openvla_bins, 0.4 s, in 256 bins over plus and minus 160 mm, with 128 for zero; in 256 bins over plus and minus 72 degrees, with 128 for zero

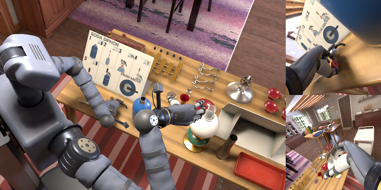R 151 22 998, 19 -31 93, 98 16 -15, 96, tips 15 -12 123, 21 106 124, 4 106 125, -13 107 122, -28 104 102. L -175 89 1617, -23 26 94, -32 89 -32, 18, tips 15 -23 124, 15 -68 126, 6 -43 74, -10 -40 66, -22 -39 60. Base. Camera 1392, 8 -59 -81

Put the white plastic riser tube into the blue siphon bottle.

128 129 132 127 127 128 255 128 128 128 128 128 128 128 128 128 128 128 128 128 128 128 128 128 128 128 128 128 4 129 122 126 129 134 126 128 128 126 128 128 126 129 128 126 128 128 128
